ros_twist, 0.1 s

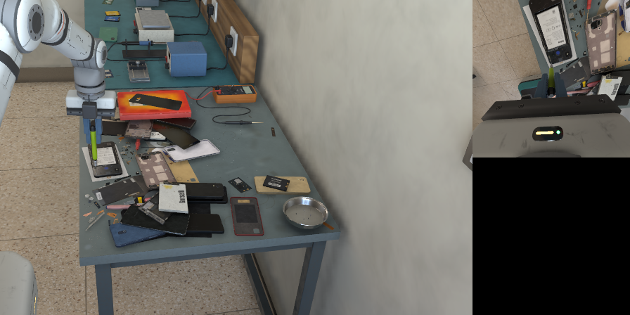R 285 588 117, -1 -2 -100, 99 -14 0, 13. Camera 306 -590 837, 24 80 -55, 97 -23 8

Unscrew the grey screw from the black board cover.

twist: {linear: {x: 0.006, y: -0.001, z: -0.014}, angular: {x: 0.00, y: 0.00, z: 0.00}}
gripper: {position: 0.000}
